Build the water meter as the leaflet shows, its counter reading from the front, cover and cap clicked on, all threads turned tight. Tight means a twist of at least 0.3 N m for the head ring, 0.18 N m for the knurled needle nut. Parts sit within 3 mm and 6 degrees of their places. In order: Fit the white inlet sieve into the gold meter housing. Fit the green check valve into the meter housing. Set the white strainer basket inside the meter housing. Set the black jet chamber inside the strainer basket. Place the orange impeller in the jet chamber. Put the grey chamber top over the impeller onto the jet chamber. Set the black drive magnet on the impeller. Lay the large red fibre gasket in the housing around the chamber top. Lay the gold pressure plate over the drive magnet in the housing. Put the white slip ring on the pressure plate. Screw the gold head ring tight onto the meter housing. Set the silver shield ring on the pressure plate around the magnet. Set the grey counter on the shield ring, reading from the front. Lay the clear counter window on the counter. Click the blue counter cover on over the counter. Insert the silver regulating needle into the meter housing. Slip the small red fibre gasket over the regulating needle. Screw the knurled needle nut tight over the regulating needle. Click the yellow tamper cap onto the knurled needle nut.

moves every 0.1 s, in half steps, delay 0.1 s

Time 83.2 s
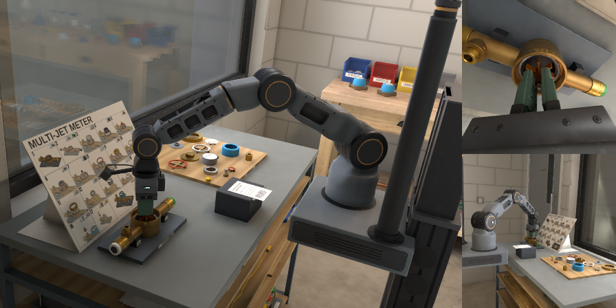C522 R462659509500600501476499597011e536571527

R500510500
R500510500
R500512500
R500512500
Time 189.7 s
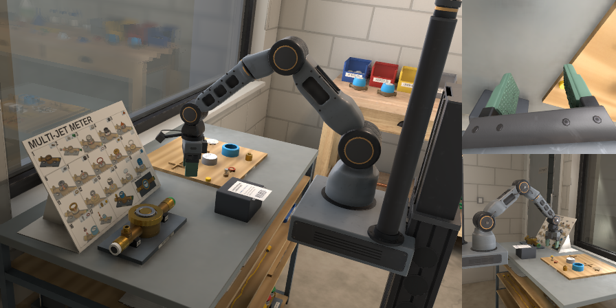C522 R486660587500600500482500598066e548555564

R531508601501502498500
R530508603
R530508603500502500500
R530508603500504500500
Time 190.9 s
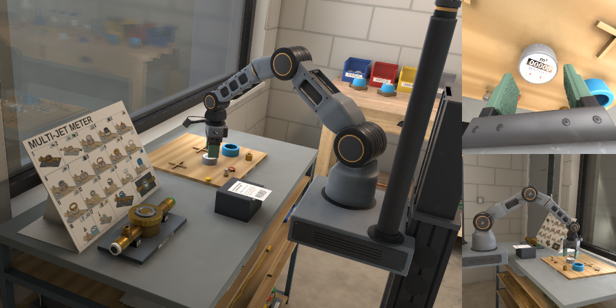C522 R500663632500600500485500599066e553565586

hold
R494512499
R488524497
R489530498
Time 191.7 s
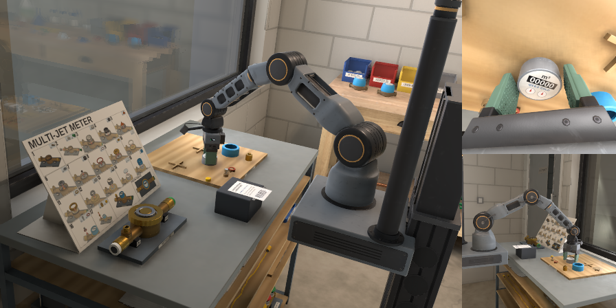C522 R498670632500600500485500599066e551569587

R502500501500500500486
hold
hold
hold
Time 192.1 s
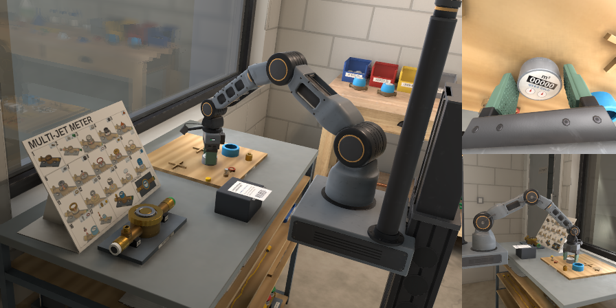C522 R498670632500600500485500599066e551569587

hold
hold
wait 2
R496490491
R492482477
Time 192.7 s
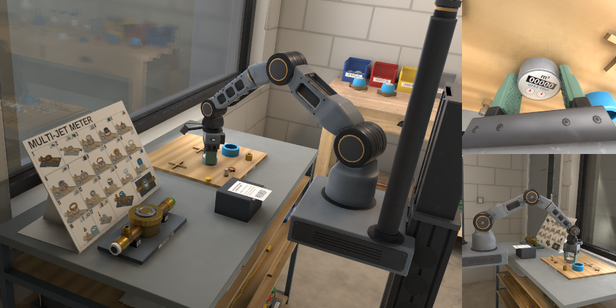C522 R498670632500600500486500599055e551568587

R485480447
R477484420
R473484403500498500500
R472484398
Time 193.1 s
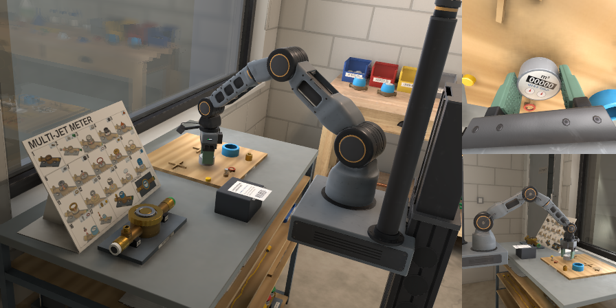C522 R494666619500600500485500599055e549562579

R472484398498498499500
R470484397
R472484398498498499500
R471484400500498500500
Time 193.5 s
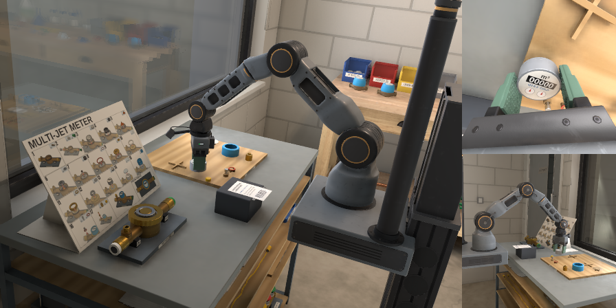C522 R488662597501600500484500599055e547558568

R471486400500498500500
R469484399
R472484398
R472484398499498502500
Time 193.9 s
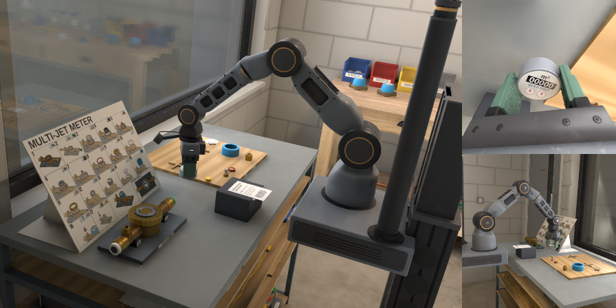C522 R481659573501600501483500599055e546556557

R472486398
R472484398498498499500
R469484399498498499500
R469484399
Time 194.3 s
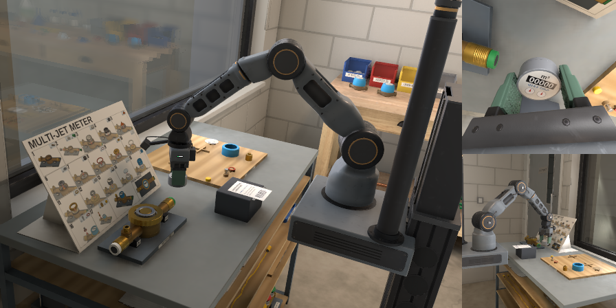C522 R475656554501600500482500598055e544556547

R472486398500498500500
R472484398
R472484398500498500500
R471484400
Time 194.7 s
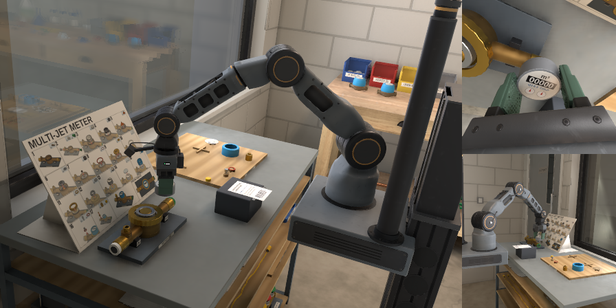C522 R469652532501600501481499598055e541560536

R471486402499498502500
R474488409
R482502436498498499500
R490514466498498499500
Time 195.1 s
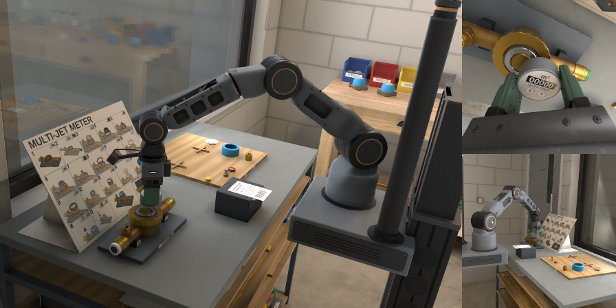C522 R463650512500600501479499598055e538566528

R495514488
hold
hold
hold
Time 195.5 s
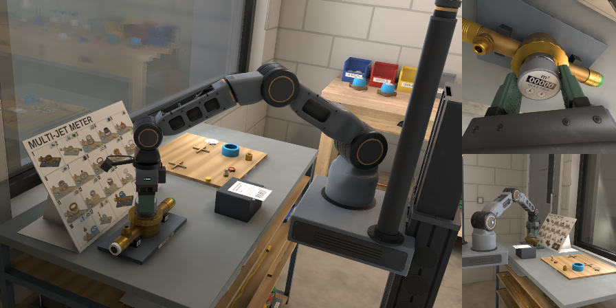C522 R462652509501600500479500598055e538568527

hold
R499504502500498500500
R499510502500496500500
R499512502
R500512500
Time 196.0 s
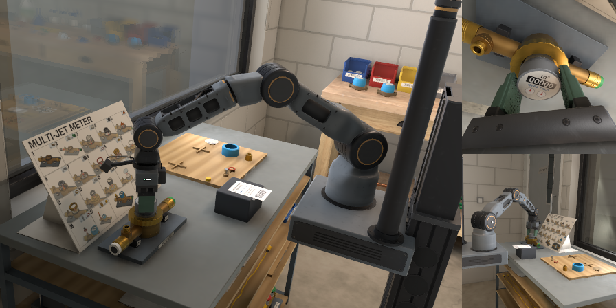C522 R462654509501600500477500597055e537569527

R500512500
R500508500
hold
hold
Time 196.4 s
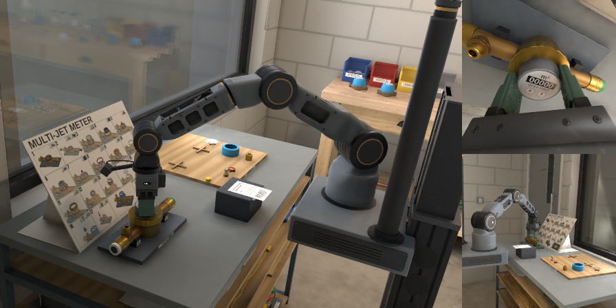C522 R462655509500600500477500597055e537569527

R500502500500500500510
R500502500500500500507
hold
hold
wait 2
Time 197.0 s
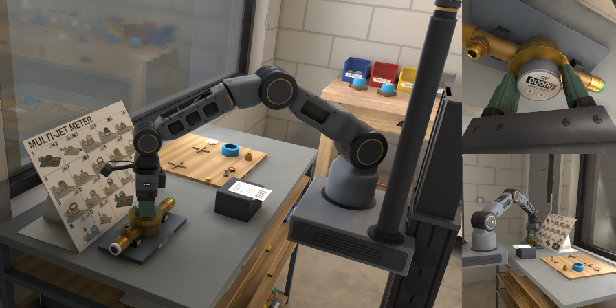C522 R462656509500600500477500597062e537569527

R500496500
R500482500
R501466505
R507456532502504501500
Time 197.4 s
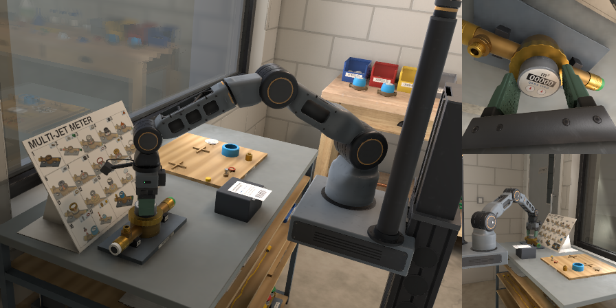C522 R462652509500600500477500597062e538568527

R513460561503510502504
R517478586502514504500
R519502602502516504500
R520514609504516505500
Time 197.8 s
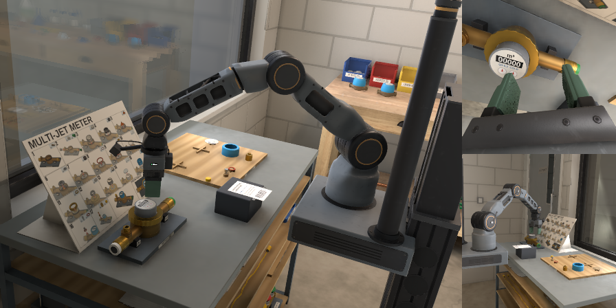C522 R465647526498600502486498599062e542559535

R523514608504516505500
R524512606504518505500
R521512607504518505500
R521514607503516506500
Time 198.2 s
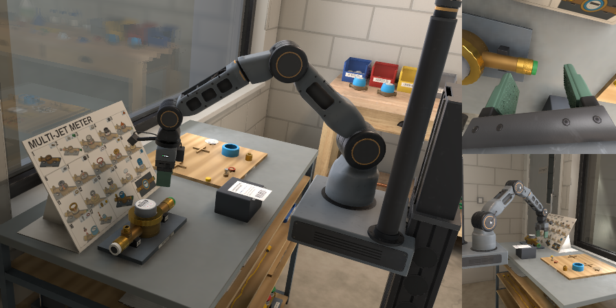C522 R470650549495600505499495600066e545555545

R521512607501516505500
R521512607502516504500
R521514607504518505500
R521514607503518506500
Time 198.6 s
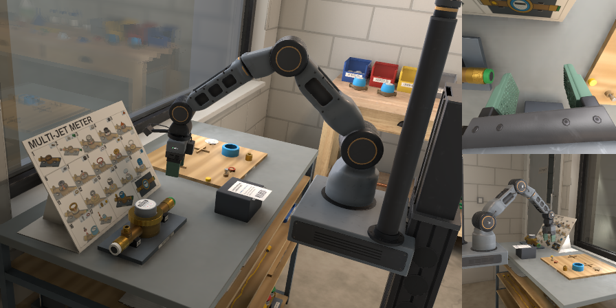C522 R475653572492599507511494599066e547554554

R523512608503516506500
R523512608501516505500
R521514607501516505500
R521514607503516506500
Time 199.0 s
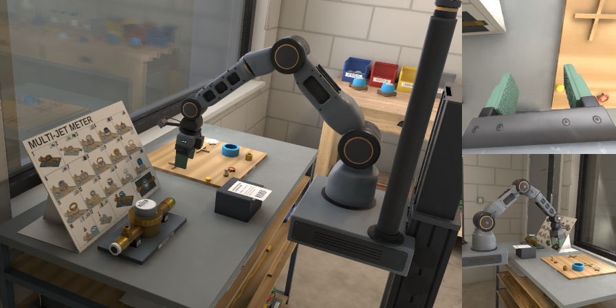C522 R480656595488599510524493597066e549555565

R521512607503516506500
R521512607501518505500
R521512607501518505500
R521512607503516506500
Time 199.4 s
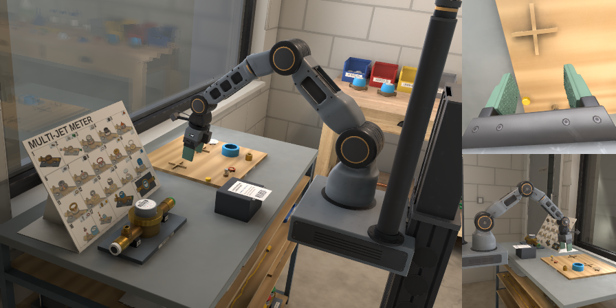C522 R484659618485598512536494593066e550559576

R522512605503516506500
R522512605500516507500
R521512607500516507500
R521512607500516507500
